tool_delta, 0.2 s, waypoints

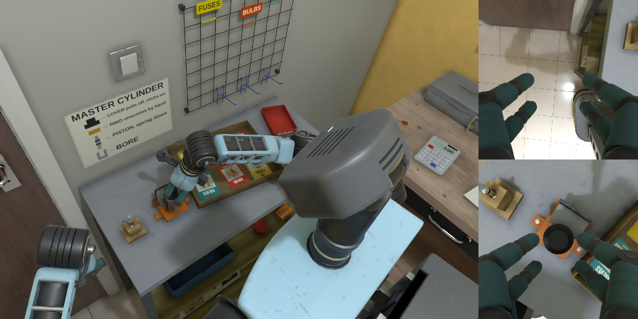R -110 828 571, -33 94 11, 31 0 95, 40, tips 19 -28 131, 19 28 131, -19 28 131, -19 -28 131. L -295 767 300, -24 96 17, 74 7 67, 52, tips 19 34 131, 19 -34 131, -19 -34 131, -19 34 131. Base. Camera 933, 6 76 64, 100 -8 0

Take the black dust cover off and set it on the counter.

R500500500500500500501t500500499i500500500m500500500r500500500 L500500500500500500501t500500500i500500500m500500500r500500500 B500500500
